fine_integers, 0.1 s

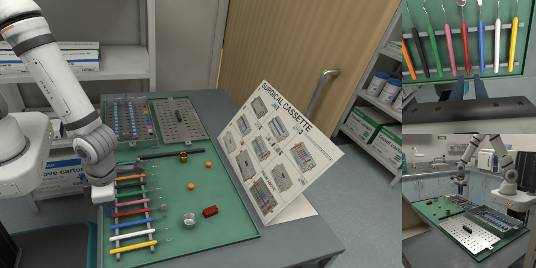R 372 -271 60, 0 0 -100, 0 -100 0, 20. Base. Camera 436 -720 640, 29 75 -60, 95 -29 10
37237,-27150,5995,31374,50,0,2006,0,0,0

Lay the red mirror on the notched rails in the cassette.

37224,-27051,5178,31366,36,1,2006,2,1,0
